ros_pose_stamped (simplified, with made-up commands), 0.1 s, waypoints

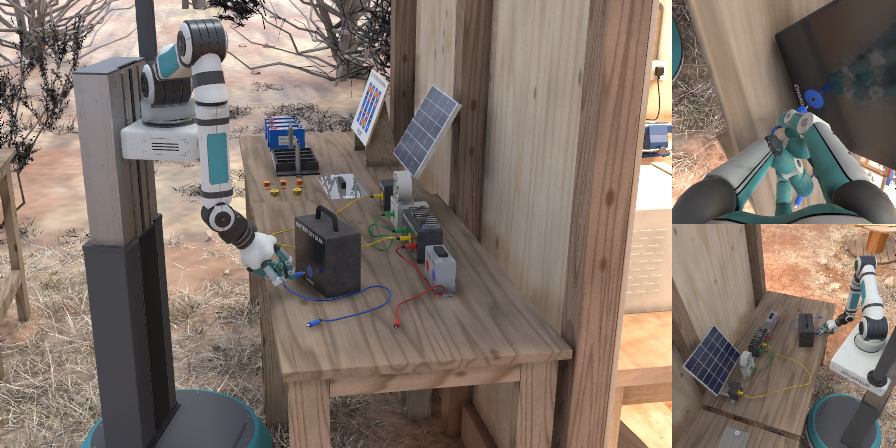R 418 -205 43, 56 37 -74, 71 -68 20, 31, tips 0 32 91, 7 -7 147, 3 11 147, -16 22 108, 18 6 106. Base. Camera 886 -2178 897, -16 93 -33, 99 17 -1
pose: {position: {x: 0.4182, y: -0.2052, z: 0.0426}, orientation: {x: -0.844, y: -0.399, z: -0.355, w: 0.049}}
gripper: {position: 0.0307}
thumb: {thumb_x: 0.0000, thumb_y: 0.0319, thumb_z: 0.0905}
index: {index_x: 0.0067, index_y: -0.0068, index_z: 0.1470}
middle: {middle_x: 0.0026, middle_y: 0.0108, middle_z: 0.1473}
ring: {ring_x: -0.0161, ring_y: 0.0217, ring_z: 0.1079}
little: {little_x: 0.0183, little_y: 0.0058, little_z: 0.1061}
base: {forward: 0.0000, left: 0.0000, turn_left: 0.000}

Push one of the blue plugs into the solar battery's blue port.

pose: {position: {x: 0.4219, y: -0.2006, z: 0.0428}, orientation: {x: -0.843, y: -0.400, z: -0.355, w: 0.050}}
gripper: {position: 0.0157}
thumb: {thumb_x: 0.0000, thumb_y: 0.0279, thumb_z: 0.1007}
index: {index_x: 0.0014, index_y: -0.0006, index_z: 0.1435}
middle: {middle_x: 0.0045, middle_y: 0.0048, middle_z: 0.1456}
ring: {ring_x: -0.0161, ring_y: 0.0218, ring_z: 0.1079}
little: {little_x: 0.0234, little_y: 0.0079, little_z: 0.0912}
base: {forward: -0.0002, left: 0.0005, turn_left: 0.000}
